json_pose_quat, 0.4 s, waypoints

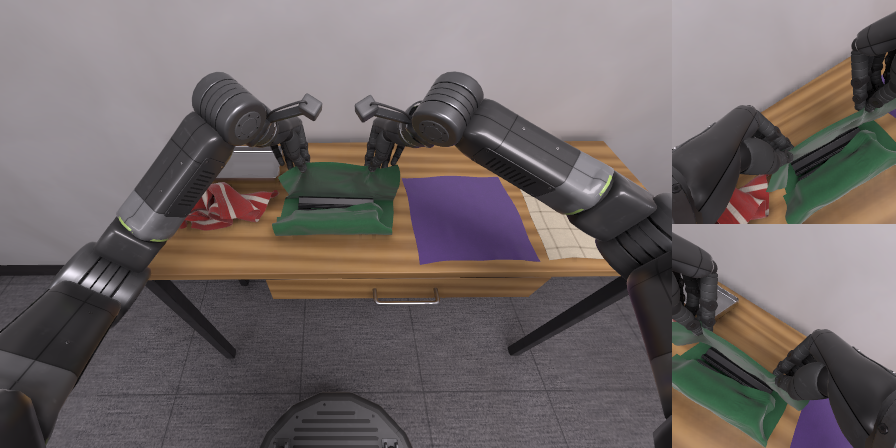R 549 -72 977, 1 24 -97, 99 12 4, 0, tips 14 44 124, 21 51 126, 3 47 126, -13 47 122, -28 48 109. L 549 66 977, 0 -24 -97, -99 11 -3, 0, tips 14 -44 125, 21 -51 126, 3 -50 125, -13 -47 122, -28 -49 110. Base. Head 0 50. Camera 89 0 1379, 61 0 -79, 0 -100 0
{"right": {"position": [0.549, -0.072, 0.977], "rotation": [0.077, -0.658, -0.743, -0.092], "gripper": 0.000, "thumb": [0.014, 0.044, 0.124], "index": [0.021, 0.051, 0.126], "middle": [0.003, 0.047, 0.126], "ring": [-0.013, 0.047, 0.122], "little": [-0.028, 0.048, 0.109]}, "left": {"position": [0.549, 0.066, 0.977], "rotation": [0.080, 0.662, -0.740, 0.091], "gripper": 0.000, "thumb": [0.014, -0.044, 0.125], "index": [0.021, -0.051, 0.126], "middle": [0.003, -0.050, 0.125], "ring": [-0.013, -0.047, 0.122], "little": [-0.028, -0.049, 0.110]}, "base": [0.000, 0.000, 0.000], "head": [0.000, 0.872]}

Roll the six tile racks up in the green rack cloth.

{"right": {"position": [0.510, -0.073, 0.966], "rotation": [0.013, -0.663, -0.734, -0.146], "thumb": [0.019, 0.071, 0.110], "index": [0.020, 0.033, 0.118], "middle": [0.005, 0.039, 0.121], "ring": [-0.013, 0.048, 0.122], "little": [-0.028, 0.049, 0.109]}, "left": {"position": [0.509, 0.066, 0.966], "rotation": [0.016, 0.666, -0.731, 0.148], "thumb": [0.019, -0.073, 0.111], "index": [0.019, -0.033, 0.118], "middle": [0.005, -0.042, 0.121]}}
